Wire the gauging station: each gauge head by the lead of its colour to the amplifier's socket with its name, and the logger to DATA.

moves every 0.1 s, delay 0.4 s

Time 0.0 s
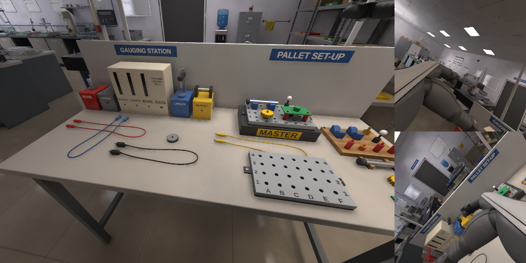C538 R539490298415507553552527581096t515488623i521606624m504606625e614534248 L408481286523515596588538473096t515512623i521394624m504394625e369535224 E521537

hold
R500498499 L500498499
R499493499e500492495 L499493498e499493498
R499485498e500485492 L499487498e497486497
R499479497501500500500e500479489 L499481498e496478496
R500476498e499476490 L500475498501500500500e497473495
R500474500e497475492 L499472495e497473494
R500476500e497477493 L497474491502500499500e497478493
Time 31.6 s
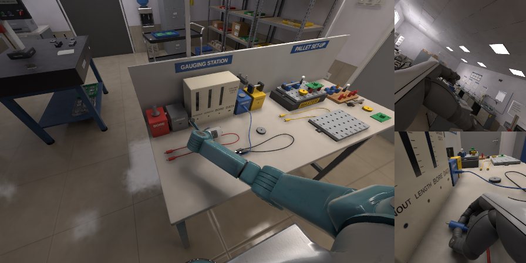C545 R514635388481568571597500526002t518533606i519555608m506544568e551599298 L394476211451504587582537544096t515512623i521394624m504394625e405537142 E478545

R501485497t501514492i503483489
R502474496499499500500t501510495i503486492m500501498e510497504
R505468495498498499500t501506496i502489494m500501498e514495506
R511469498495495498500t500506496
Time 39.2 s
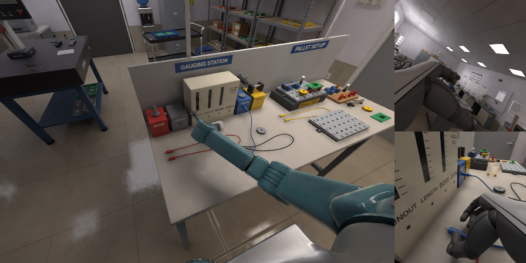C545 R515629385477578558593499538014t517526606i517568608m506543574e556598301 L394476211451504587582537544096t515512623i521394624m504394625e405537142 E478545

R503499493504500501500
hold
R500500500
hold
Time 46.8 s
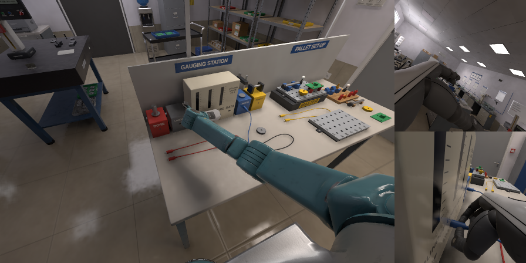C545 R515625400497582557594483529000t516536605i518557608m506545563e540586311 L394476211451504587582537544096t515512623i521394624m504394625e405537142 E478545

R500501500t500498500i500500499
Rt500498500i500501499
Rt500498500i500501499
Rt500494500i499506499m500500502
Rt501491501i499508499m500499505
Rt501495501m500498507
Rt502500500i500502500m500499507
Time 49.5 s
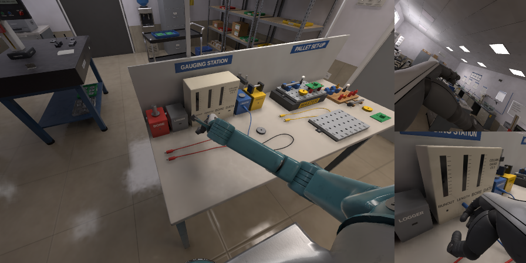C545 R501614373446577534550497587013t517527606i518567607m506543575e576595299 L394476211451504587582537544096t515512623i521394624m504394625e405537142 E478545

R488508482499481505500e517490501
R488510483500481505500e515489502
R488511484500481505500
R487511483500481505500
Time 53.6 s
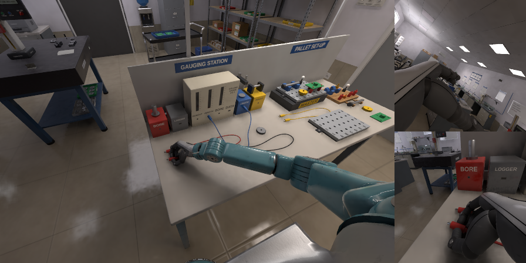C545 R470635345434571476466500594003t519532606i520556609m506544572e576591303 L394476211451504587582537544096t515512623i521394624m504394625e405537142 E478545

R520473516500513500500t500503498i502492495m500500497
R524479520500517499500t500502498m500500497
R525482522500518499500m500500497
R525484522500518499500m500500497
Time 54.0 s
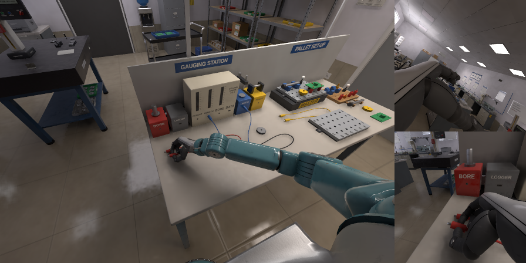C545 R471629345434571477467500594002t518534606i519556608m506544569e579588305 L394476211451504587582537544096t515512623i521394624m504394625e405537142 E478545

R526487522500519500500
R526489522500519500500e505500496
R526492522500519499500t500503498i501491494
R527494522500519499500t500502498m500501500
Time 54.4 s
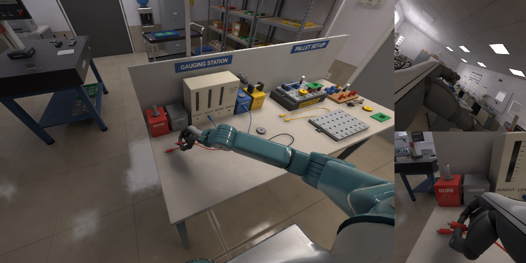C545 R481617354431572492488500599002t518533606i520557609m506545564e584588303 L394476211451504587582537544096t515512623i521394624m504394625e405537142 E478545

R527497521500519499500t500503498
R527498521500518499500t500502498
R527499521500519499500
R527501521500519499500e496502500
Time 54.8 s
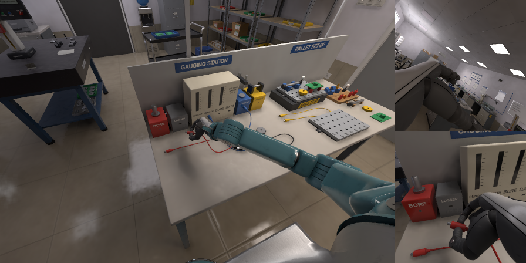C545 R492613364432572510515501599002t518533606i520557609m506545562e586588301 L394476211451504587582537544096t515512623i521394624m504394625e405537142 E478545

R527502521500519499500t500503498e496501502
R528502522500519499500t500502498i500492494
R527504521500519499500
R527507520500518499500
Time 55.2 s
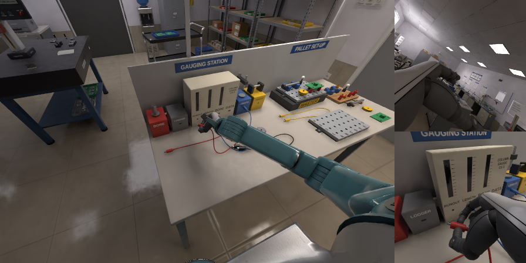C545 R502612372436573525538501593003t518533606i521557609m506545562e585590300 L394476211451504587582537544096t515512623i521394624m504394625e405537142 E478545

R527509520500518499500t500503498i500491494
R528512520500519500500t500502499i500492495
R527515519500519500500t501503498i502491494
R524516519500517499500t501502498i502492495e487501505
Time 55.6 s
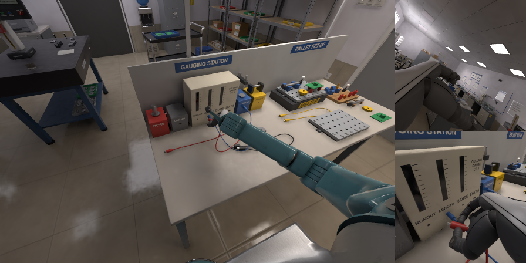C545 R515613383448574543564500577003t518533606i520557608m506545563e583591300 L394476211451504587582537544096t515512623i521394624m504394625e405537142 E478545

R518516519500513499500t500504497i502490494
R509514517500509499500t500502498i501492495
R501511514
R498507510
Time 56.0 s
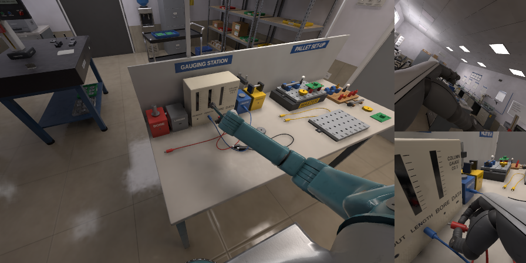C545 R527618391461574555582501557003t518533606i519557608m506545563e578593301 L394476211451504587582537544096t515512623i521394624m504394625e405537142 E478545

hold
hold
hold
hold
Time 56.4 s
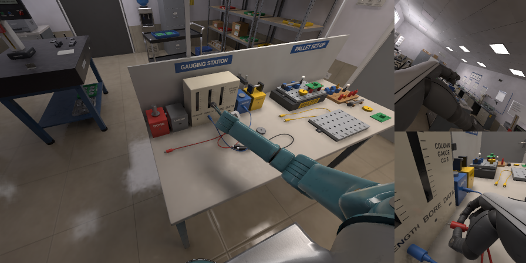C545 R532623399470574560589500546003t519533606i520557608m506545563e572593303 L394476211451504587582537544096t515512623i521394624m504394625e405537142 E478545

R499500502499502500500t500504498i500490494
R498500504497505499500t501507496i501487491
R496499506496507498500
R495499506494508498500t501510495i503485491
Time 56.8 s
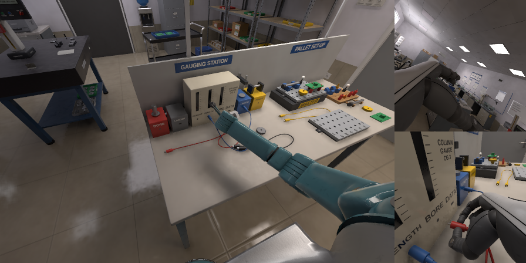C545 R532624400470574560589500546003t519533606i520557608m506545563e571593304 L394476211451504587582537544096t515512623i521394624m504394625e405537142 E478545

R495500507494508498500
R496500507494508498500
R497500506495507498500i503484490
R498499504496505499500
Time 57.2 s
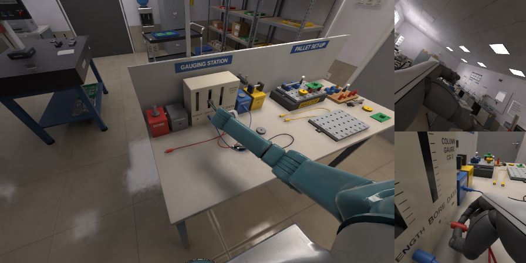C545 R531624401474577559592500540002t519534606i518557608m506545563e566592306 L394476211451504587582537544096t515512623i521394624m504394625e405537142 E478545

R498500504
R498500504
R497500504500501499500
R496499506t501513493i504482488
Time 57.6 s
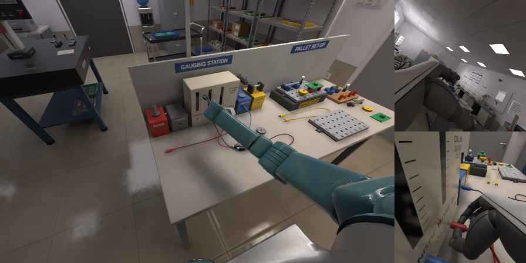C545 R530624404483582554596500529002t519533606i519556609m506545563e557588311 L394476211451504587582537544096t515512623i521394624m504394625e405537142 E478545

R494499507501502500500t502515491i505480485
R493499509501502501500t503518490i505478483
R492499510501502501500t504520488i506476481
R491498511t504523484i506475480
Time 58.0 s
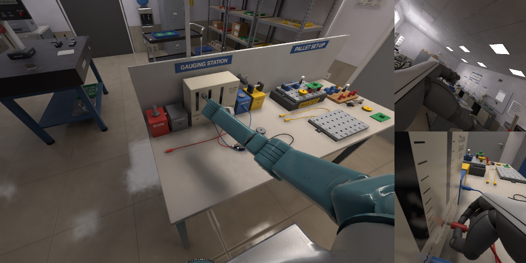C545 R529625405485583553596500527002t518534606i518556609m506545563e553586313 L394476211451504587582537544096t515512623i521394624m504394625e405537143 E478545

R492499508t504525483i506474479
Ri507474478
R496500504501500500500
hold
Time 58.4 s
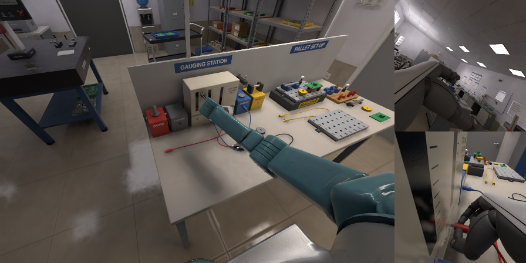C545 R528624407487583554597500523002t517534606i518557609m506545563e550585314 L394476211451504587582537544096t515512623i521394624m504394625e405537143 E478545

hold
hold
hold
Rt505523485i507474480
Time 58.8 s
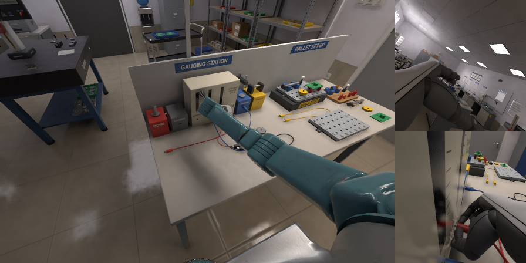C545 R527624408487582555597500523001t516535606i518557609m506545562e548584315 L394476211451504587582537544096t515512623i521394624m504394625e405537142 E478545

R498500501t502512494i503486492
R499500500500500500500t500500499i500499500
Rt500499500i500501500
R500501500t500498500i500502500
R500501500500500500500t500497500
R501501498t500496500i500502500
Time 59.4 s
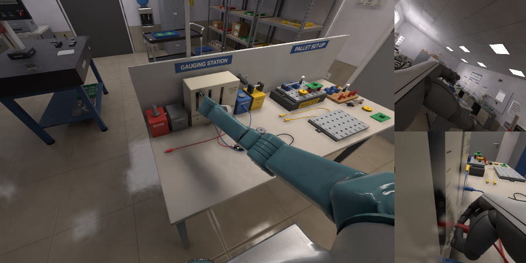C545 R527624408487582555597500523001t516535606i518557609m506545562e548584315 L394476211451504587582537544096t515512623i521394624m504394625e405537142 E478545

R502502494502497501500t500494500i499507498m500499505
R504503489504493501500t501497500i499507498m500499506
R505504486505491501500t501500500i499503499m500500506
R505504485505490502500t501503500i500496500m500499508e533514485
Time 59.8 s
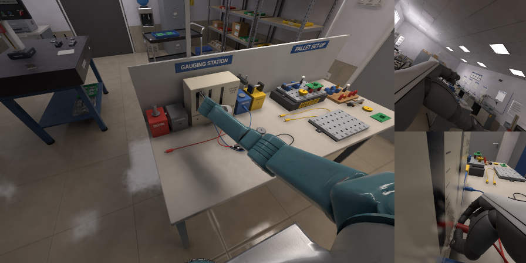C545 R527624408487582555597500523005t516532606i518559609m506545562e548584314 L394476211451504587582537544096t515512623i521394624m504394625e405537142 E478545

R504503488504492502500t501505500
R502502492503495501500i501495500
Rt500503500i501495500
R500501500t500502500i501495500
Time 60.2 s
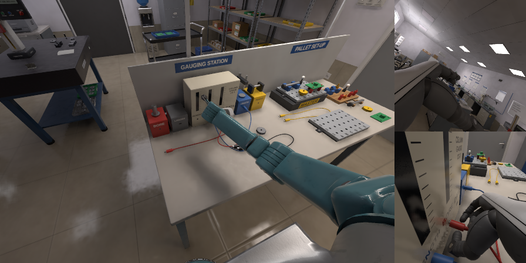C545 R528625404482579558595500530012t517528606i517566608m506544568e556589310 L394476211451504587582537544096t515512623i521394624m504394625e405537142 E478545

Rt500502500i500495500
Rt500502500i500495500
Rt500503500i501495500
Rt500503500i500497499
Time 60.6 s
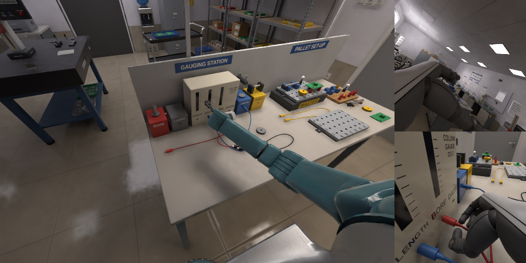C545 R529626401476576560593500538003t518533606i518560608m507543574e564592306 L394476211451504587582537544096t515512623i521394624m504394625e405537142 E478545

Rt500499500
R499500501t501507496i502491495m500500498
Rt502515491i503485490m500500497
Rt503520487i504481485m500500497
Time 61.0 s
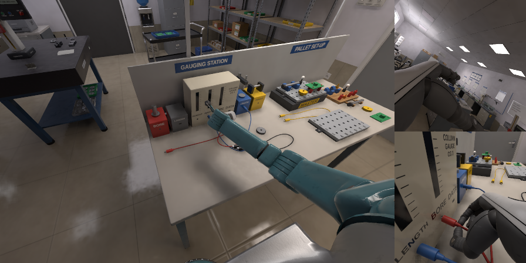C545 R529626401476576560593500538000t518536607i519554609m507543574e564592306 L394476211451504587582537544096t515512623i521394624m504394625e405537142 E478545

Ri502481485m500500497
Rm500500497
R499499501t502518490i504482487m500500497
R499498503m500500497
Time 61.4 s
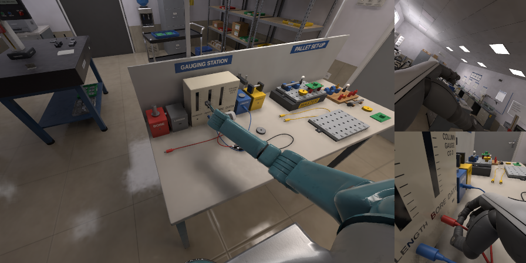C545 R529626401476577560593500537000t518537605i520552608m507544572e564592306 L394476211451504587582537544096t515512623i521394624m504394625e405537142 E478545

R499498504m500500497
R498497505m500500497
R498497506m500500497
R497497508m500500497
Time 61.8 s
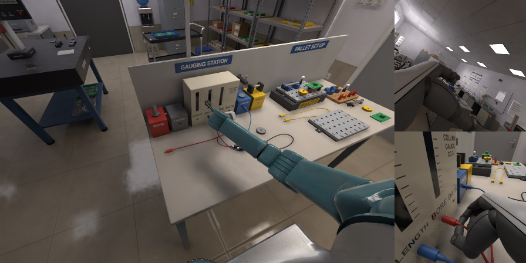C545 R529626401476576560593500537000t518538604i519552607m507544569e564592307 L394476211451504587582537544096t515512623i521394624m504394625e405537142 E478545

R495497509m500500497
R493497510m500501498
R493497511
R493496510i504482488
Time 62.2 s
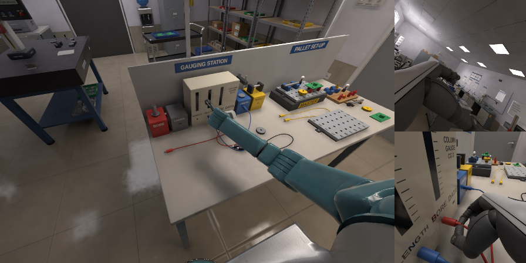C545 R530625402476577560593500537000t518539604i519552607m507544565e563591307 L394476211451504587582537544096t515512623i521394624m504394625e405537143 E478545

R493495510
hold
hold
R495496506
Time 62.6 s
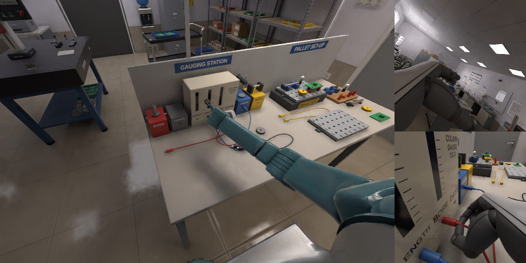C545 R529625403477577559593500537000t518539604i519552606m507545563e562591308 L394476211451504587582537544096t515512623i521394624m504394625e405537143 E478545

R497498503500500500500
R499499500
R500500498
hold
hold
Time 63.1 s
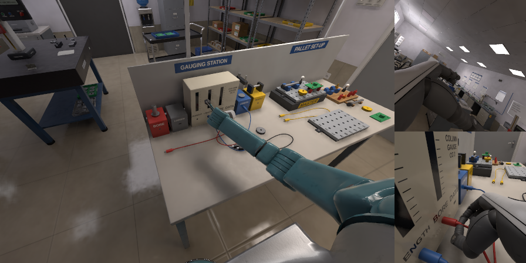C545 R529625403476577560593500537000t518539604i519552606m507545563e562591308 L394476211451504587582537544096t515512623i521394624m504394625e405537143 E478545

hold
R499500500500500500500
Rt501511494i503489492m500500502
Rt500499500i500503498m500499503
Rt499491502i498513500m500499509
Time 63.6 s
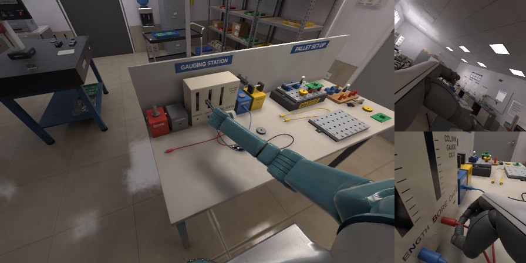C545 R530625402477577560593500537000t518539604i519552607m507545563e563592307 L394476211451504587582537544096t515512623i521394624m504394625e405537142 E478545

Rt499488503i498514501m500499506
hold
Rt500496501i500504501m499500506
Rm499500506
R501499499i500499500m499500506
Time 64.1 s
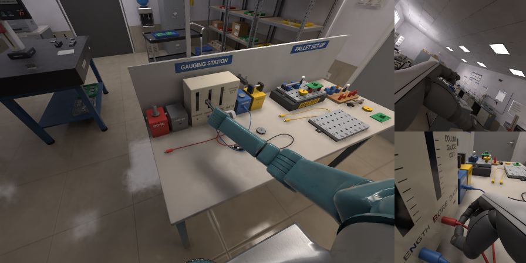C545 R530625402476577560593500536000t518536605i519557606m507544567e563591307 L394476211451504587582537544096t515512623i521394624m504394625e405537142 E478545

R502494496
R504487493
R505481489500496501500m500500499
R506480487500491501500
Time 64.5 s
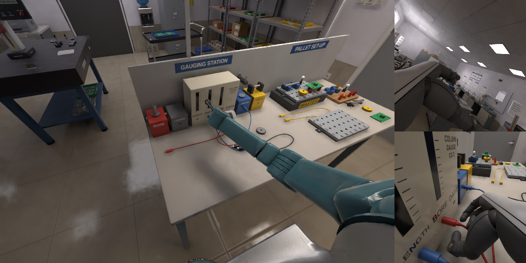C545 R530625402477577560593500537013t517527607i518567608m506543574e563592307 L394476211451504587582537544096t515512623i521394624m504394625e405537142 E478545

R505487489501486501500m501500498e533497493
R503494493501483502500
R502498494501482503500
R502498494501482503500
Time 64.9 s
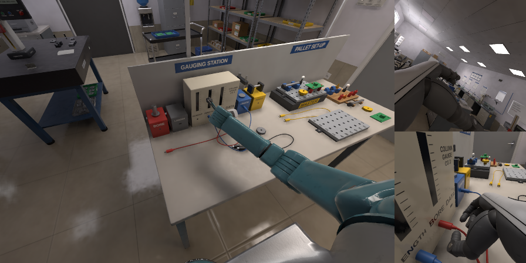C545 R531620399475576559592500538012t518527607i517566608m506543577e567592306 L394476211451504587582537544096t515512623i521394624m504394625e405537142 E478545

R502498494501481503500
R502498495501481502500t500500499
R502498495501481502500
R502499495501482503500
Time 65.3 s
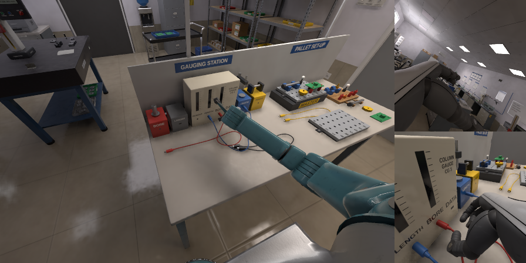C545 R532617395461575553582502558012t518527607i517566608m507543575e580590302 L394476211451504587582537544096t515512623i521394624m504394625e405537142 E478545

R501499494500482503500
R501499495501481502500
R502499495501481502500
R502499495501481503500
